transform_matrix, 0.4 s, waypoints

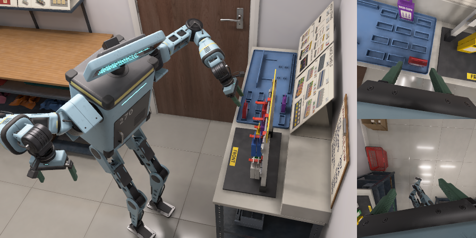R 220 -508 434, 0 -1 -100, -82 -57 1, 110. L 417 471 122, 47 17 -86, 33 -95 -1, 70. Base. Camera 1097 -832 1448, -47 54 -70, 81 58 -10
right matrix: 0.573 -0.820 -0.004 0.220 -0.820 -0.573 -0.008 -0.508 0.005 0.008 -1.000 0.434; gripper: 0.110
left matrix: 0.818 0.327 0.474 0.417 0.276 -0.945 0.174 0.471 0.505 -0.012 -0.863 0.122; gripper: 0.070
base: 0.000 0.000 0.000

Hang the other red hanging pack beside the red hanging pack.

right matrix: 0.573 -0.820 -0.003 0.220 -0.820 -0.573 -0.008 -0.508 0.005 0.007 -1.000 0.435
left matrix: 0.814 0.314 0.489 0.440 0.269 -0.949 0.163 0.475 0.515 -0.001 -0.857 0.075
